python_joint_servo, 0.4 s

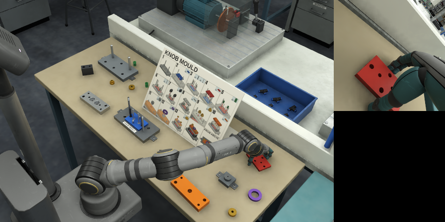R joints -124 -65 -128 57 -51 39 6, 620 -297 12, 0 0 -100, 96 -29 0, 70, tips 12 -2 105, 18 80 105, 4 81 105. Torso joints 487. Base. Camera -237 -650 1151, 49 50 -71, 72 -70 0
arm.servo_j([-2.170, -1.130, -2.234, 0.999, -0.891, 0.687, 0.107])
arm.gripper.move(0.070)
arm.move_thumb(0.012, -0.002, 0.105)
arm.move_index(0.018, 0.080, 0.105)
arm.move_middle(0.004, 0.081, 0.105)
torso.move(0.487)
base.move(0.000, 0.000, 0.000)

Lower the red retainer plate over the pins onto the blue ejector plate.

arm.servo_j([-2.168, -1.113, -2.219, 0.988, -0.882, 0.715, 0.098])
arm.gripper.move(0.069)
arm.move_thumb(0.012, -0.001, 0.105)
arm.move_middle(0.004, 0.080, 0.106)
